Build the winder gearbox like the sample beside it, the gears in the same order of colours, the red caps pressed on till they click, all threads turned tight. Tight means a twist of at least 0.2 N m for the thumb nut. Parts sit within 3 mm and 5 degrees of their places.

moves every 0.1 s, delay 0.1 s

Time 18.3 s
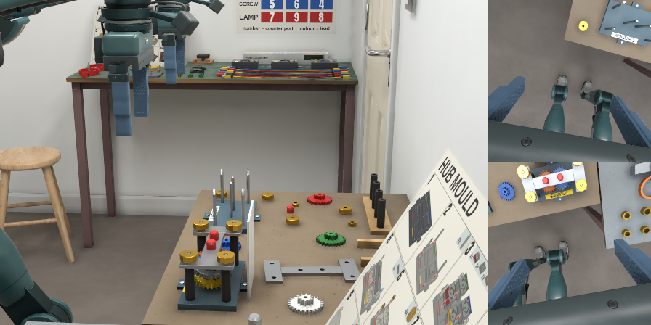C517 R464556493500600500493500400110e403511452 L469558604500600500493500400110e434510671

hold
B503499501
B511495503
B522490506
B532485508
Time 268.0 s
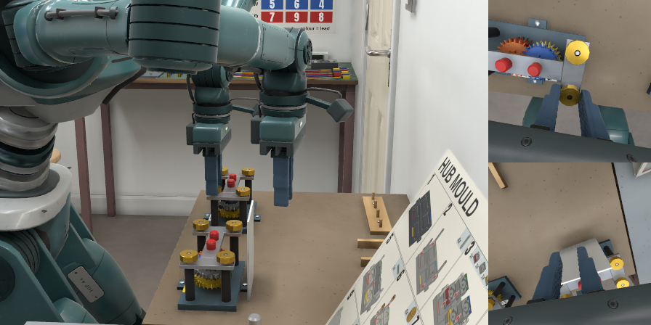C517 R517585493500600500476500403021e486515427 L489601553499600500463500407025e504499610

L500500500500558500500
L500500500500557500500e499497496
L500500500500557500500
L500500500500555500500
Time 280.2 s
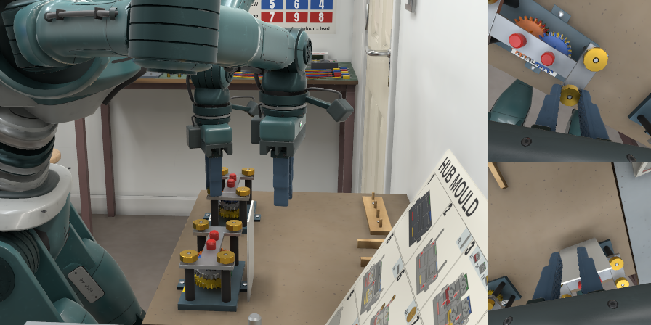C517 R517585493500600500476500403021e486515427 L489601553499600500513500401023e504498609

L500500500500558500500
L500500500500557500500
L500500500500557500500
L500500500500557500500e499498498
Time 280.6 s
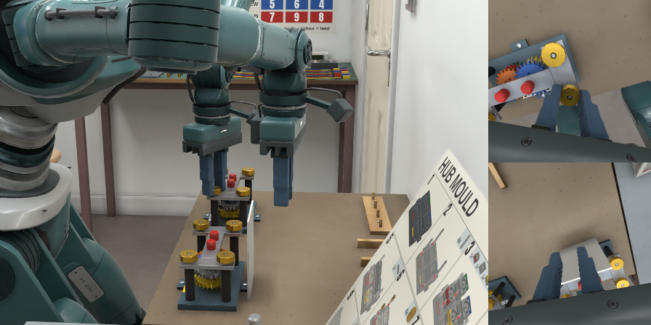C517 R517585493500600500476500403021e486515427 L489601553499600500424500435023e504498609

L500500500500558500500
L500500500500555500500
L500500500500538500500
L500500499500518500510e499497496
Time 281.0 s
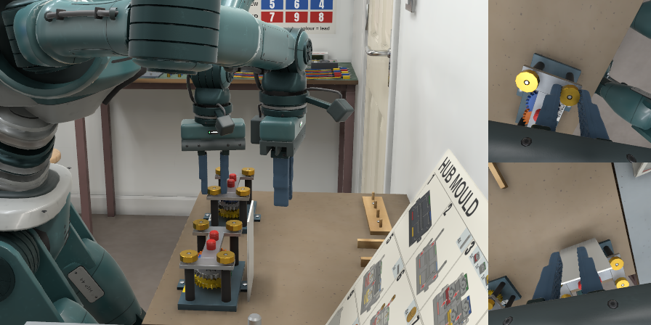C517 R517585493500600500476500403021e486515427 L489601553499600500401499511023e504497609

L500500499500506500500
L500500500501498500500
L500500501501479500500
L500500500500459500500
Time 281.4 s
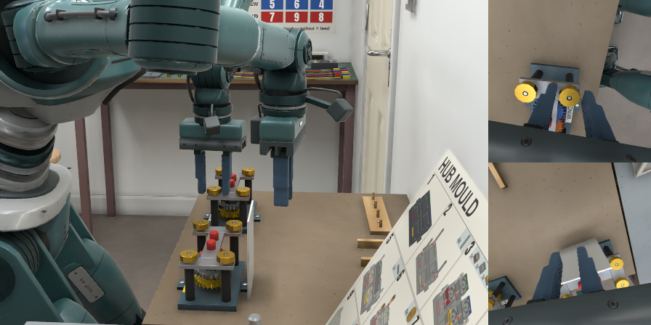C517 R517585493500600500476500403021e486515427 L489601553499600501402499519033e503496608

L500500500500449500500e500499500
L500500500500447500500
L500500500500446500500
L500500500500445500500e500500500
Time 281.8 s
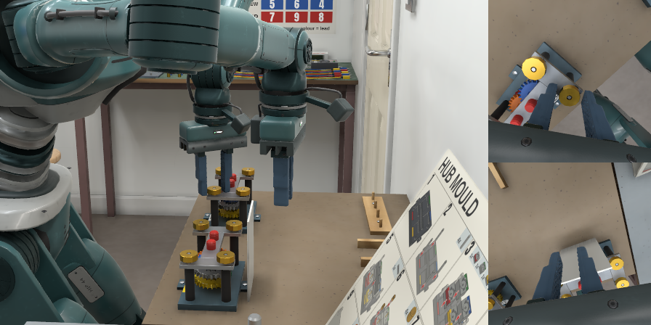C517 R517585493500600500476500403021e486515427 L489601553499600501413500450033e503496608

L500500500500446500500
L500500500500446500500e499497498
L500500500500445500500
L500500500500446500500
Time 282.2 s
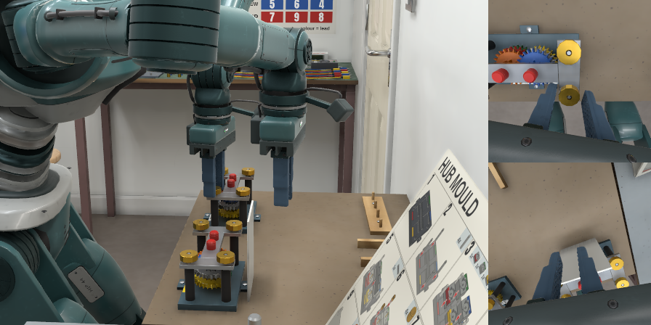C517 R517585493500600500476500403021e486515427 L489601553499600500479500402033e503496607

L500500500500447500500
L500500500500446500500e500499500
L500500500500446499500
L500500500500446499500e499497497
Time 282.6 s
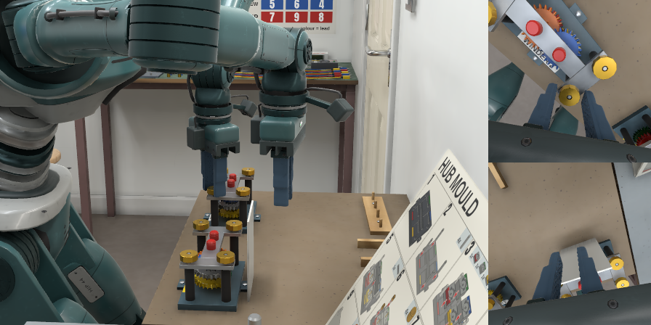C517 R517585493500600500476500403021e486515427 L489601553499600500566501425033e503496607

L500500500500446500500
L500500500500446500500
L500500500500445500500e500500500
L500500500500446500500
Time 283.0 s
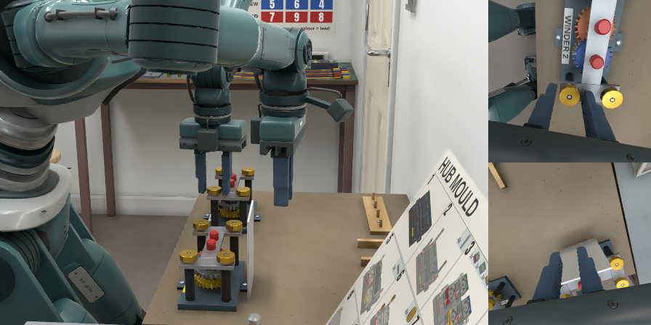C517 R517585493500600500476500403021e486515427 L489601553499600501599501487033e503496607

L500500500500446500500e500498499
L500500500500445500500
L500500500500446500500
L500500500500446500500e499499499
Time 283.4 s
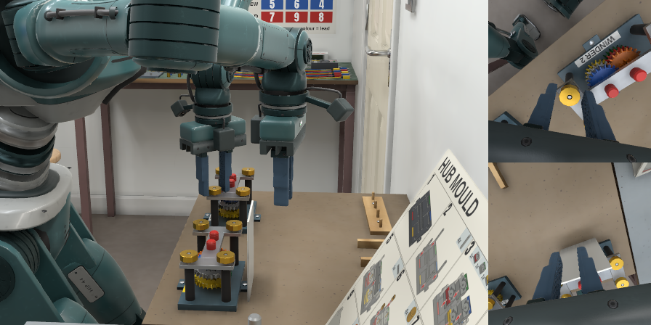C517 R517585493500600500476500403021e486515427 L489601553499600501576500565033e503496607

L500500500500446500500
L500500500500446500500
L500500500500446500500
L500500500500449500467e499498496
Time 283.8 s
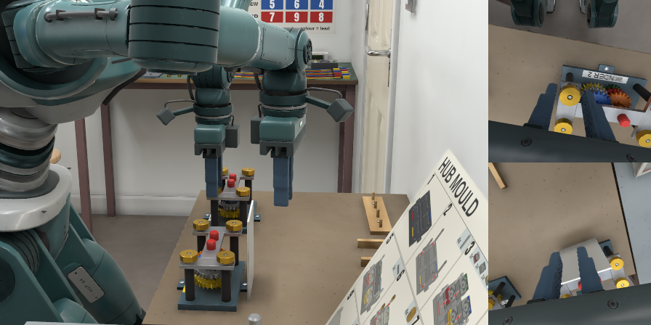C517 R517585493500600500476500403021e486515427 L489601553499600500493500600033e503496607

L500500500500469500500
L500500500500490500500
hold
hold
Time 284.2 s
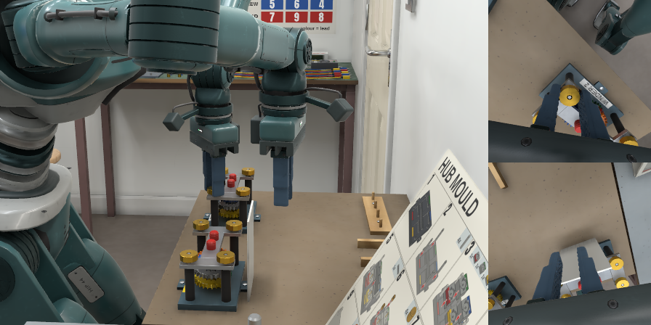C517 R517585493500600500476500403021e486515427 L489601553499600500456499590024e503495607

hold
L500500500500523500500
L500500500500546500500
L500500500500553500500
L500500500500553500500e500499499
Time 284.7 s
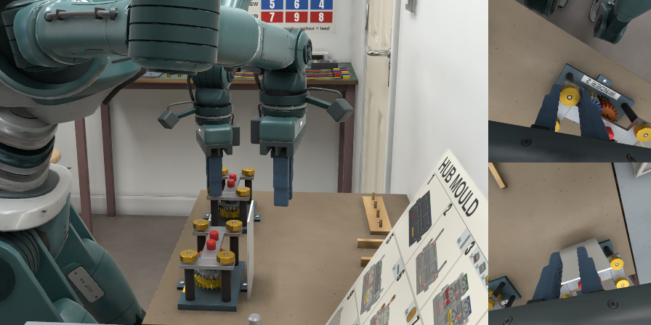C517 R517585493500600500476500403021e486515427 L489601553499600500499500600024e503496607

L500500500500554500500
L500500500500554500500
L500500500500553500500
L500500500500554500500e500499499
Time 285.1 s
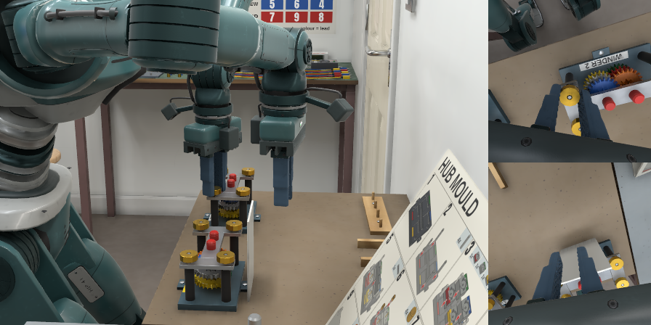C517 R517585493500600500476500403021e486515427 L489601553499600501565500576024e503496607

L500500500500554500500
L500500500500554500500
L500500500500554500500e500499500
L500500500500553500500
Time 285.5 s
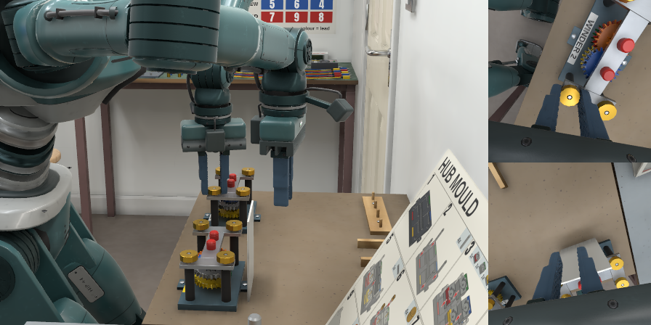C517 R517585493500600500476500403021e486515427 L489601553499600501600501503023e503496607

L500500500500554500500
L500500500500554500500
L500500500500554500500e499498499
L500500500500554500500
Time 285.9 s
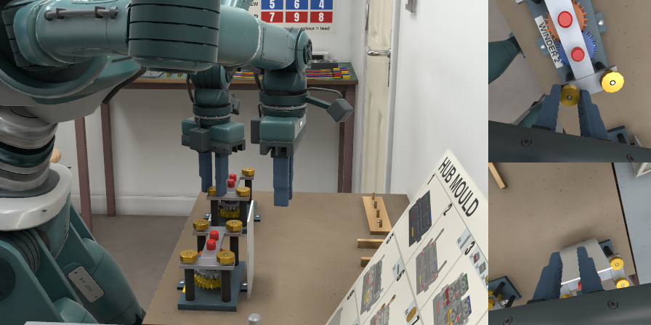C517 R517585493500600500476500403021e486515427 L489601553500600500563501422023e503496607

L500500500500554500500
L500500500500552500500
L500500500500539500500
L500500500500526500500
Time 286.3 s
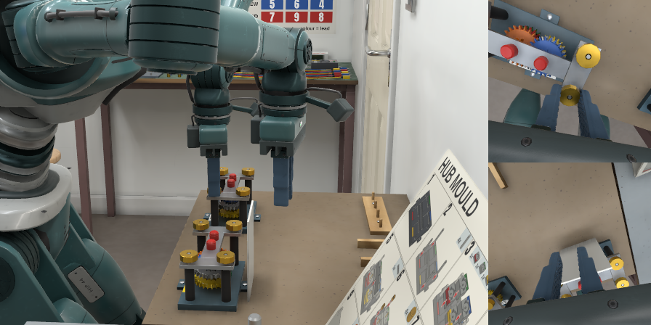C517 R517585493500600500476500403021e486515427 L489601553500600500490500401023e503497608

L500500500500521500500
L500500500500520500500
L500500500500519500500e499498496
L500500500500519500500
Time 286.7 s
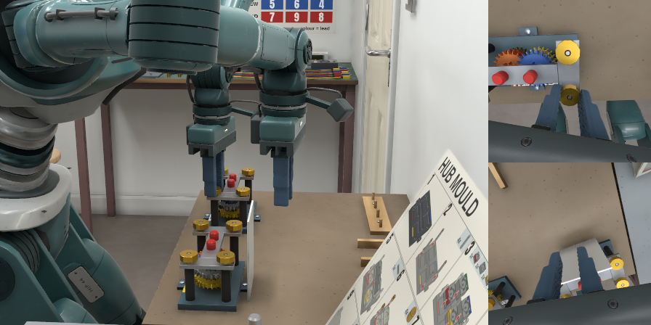C517 R517585493500600500476500403021e486515427 L489601553500600500462500407023e503497608

L500500500500515500500
L500500500500510500500
L500500500500499500500
hold
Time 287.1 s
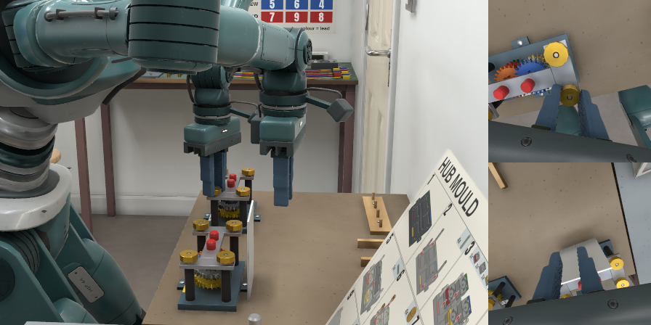C517 R517585493500600500476500403021e486515427 L489601553499600500444500417023e503496607

hold
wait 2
L500500500500501500500
L500500500500502500500
L500500500500503500500
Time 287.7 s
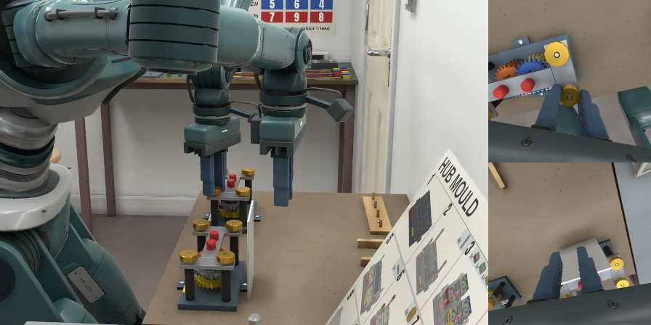C517 R517585493500600500476500403021e486515427 L489601553500600500446500416023e503496608

hold
hold
L500500500500501500510
hold
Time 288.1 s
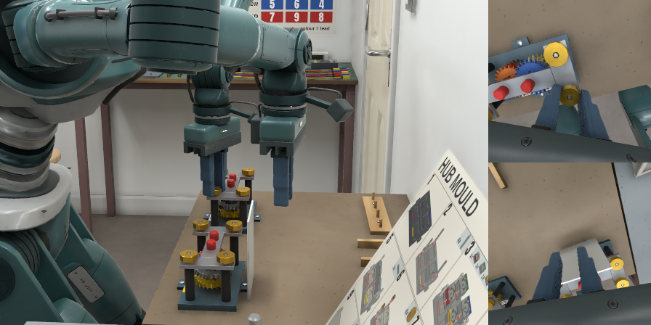C517 R517585493500600500476500403021e486515427 L489601553500600500444500417023e503496608

hold
hold
L500499500
L500495500
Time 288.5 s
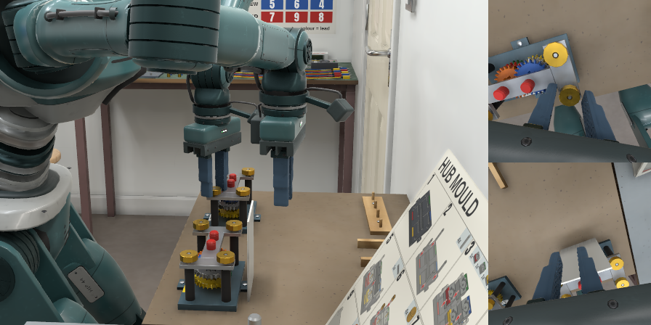C517 R517585493500600500476500403021e486515427 L489601553499600500444500417033e503496608

L500488501
L501477505
L502468510
L504466519
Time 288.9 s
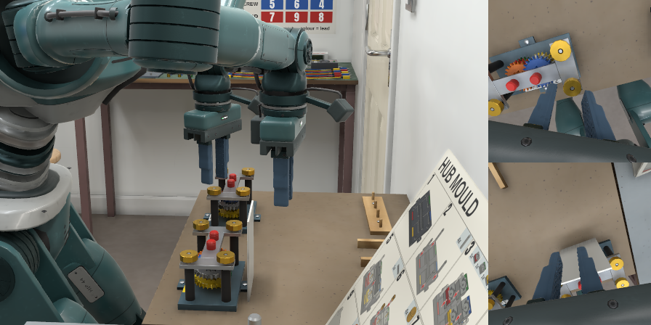C517 R517585493500600500476500403021e486515427 L489594554500600500444500417033e501492611

L505467527e479478538
L506472530
L506477528
L504484521
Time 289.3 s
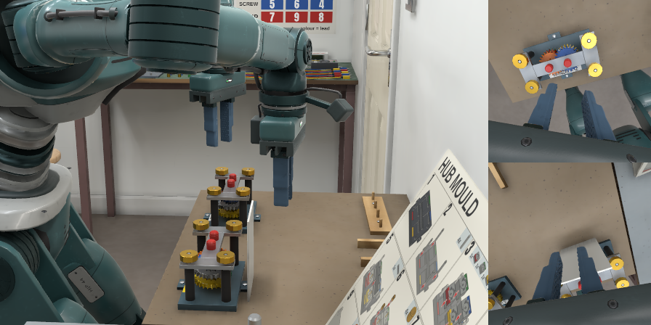C517 R517585493500600500476500403021e486515427 L492579567500600500444499417033e491483631

L502490512
L501496505
hold
hold
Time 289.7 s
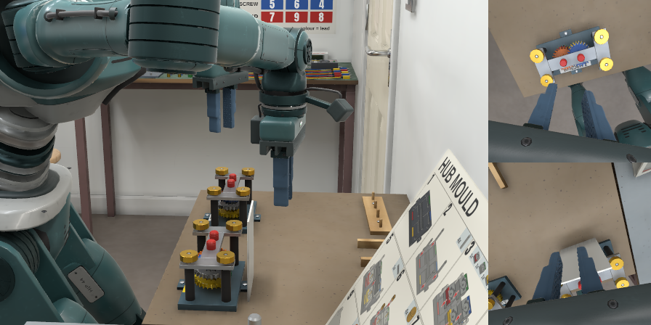C517 R517585493500600500476500403021e486515427 L492576571499600500444500417033e488482635

hold
hold
hold
hold
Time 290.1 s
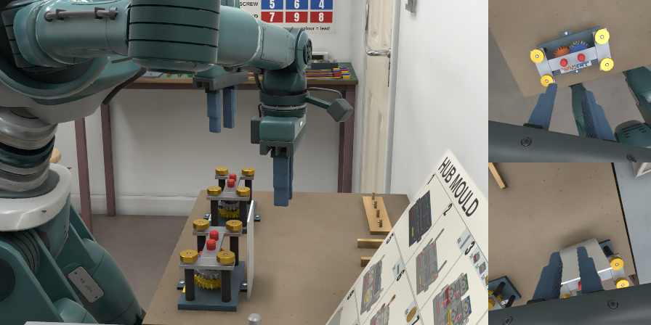C517 R517585493500600500476500403021e486515427 L493576571499600500444500417033e488482635

hold
hold
hold
hold
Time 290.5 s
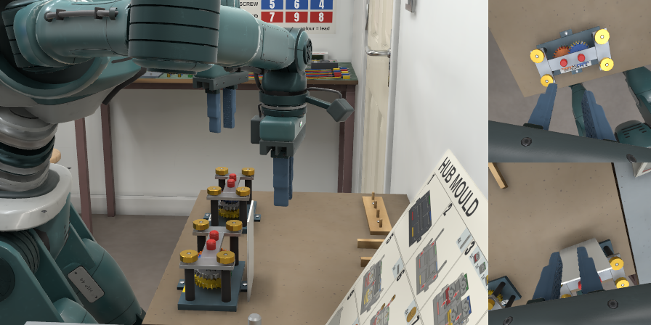C517 R517585493500600500476500403021e486515427 L493576571499600500444500417033e488482635

done
